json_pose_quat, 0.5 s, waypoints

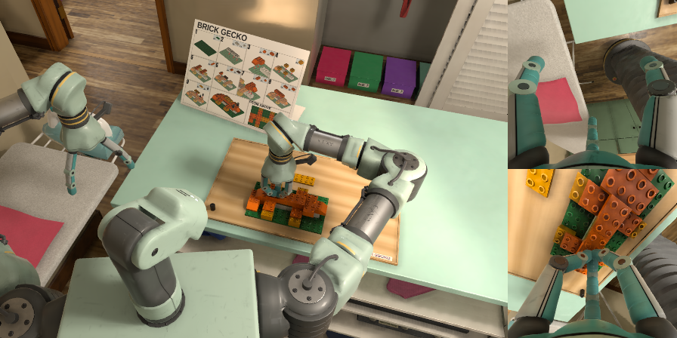R 464 -232 74, 0 0 -100, -94 34 0, 0, tips 0 -7 146, 6 1 146, -4 2 145. L 450 220 234, 0 0 -100, 0 -100 0, 142, tips 0 82 147, 71 -41 147, -71 -41 147. Base. Camera -209 -106 970, 65 -6 -76, -7 -100 2
{"right": {"position": [0.464, -0.232, 0.074], "rotation": [0.002, -0.575, 0.818, 0.000], "gripper": 0.000, "thumb": [0.000, -0.007, 0.146], "index": [0.006, 0.001, 0.146], "middle": [-0.004, 0.002, 0.145]}, "left": {"position": [0.450, 0.220, 0.234], "rotation": [0.000, 1.000, 0.000, -0.001], "gripper": 0.142, "thumb": [0.000, 0.082, 0.147], "index": [0.071, -0.041, 0.147], "middle": [-0.071, -0.041, 0.147]}, "base": [0.000, 0.000, 0.000]}

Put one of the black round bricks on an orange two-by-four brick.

{"right": {"position": [0.464, -0.193, 0.090], "rotation": [-0.002, -0.588, 0.809, 0.002], "gripper": 0.029, "thumb": [0.000, 0.013, 0.132], "index": [-0.021, -0.012, 0.125], "middle": [0.021, -0.012, 0.125]}, "left": {"position": [0.450, 0.218, 0.235]}}
